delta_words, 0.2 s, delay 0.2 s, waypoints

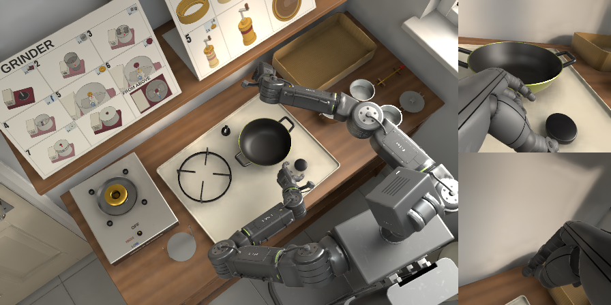R 78 1357 851, -32 92 24, 25 -17 95, 0, tips 8 45 99, 16 34 102, 5 37 56, -8 34 50, -17 34 45. L 229 1570 583, 50 67 56, 73 2 -68, 39, tips 13 -4 105, 13 -74 106, 5 -37 62, -8 -34 56, -18 -33 50. Base. Camera 1629, -1 92 38, 100 1 0

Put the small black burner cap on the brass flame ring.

R away 1 tipaway 0t507505498i500503500m500499501r500501500l500500500 L right 8 down 13 away 9 tipaway 0 close 1t500500500i500500500m500500500r499500500l500500500 B500500500
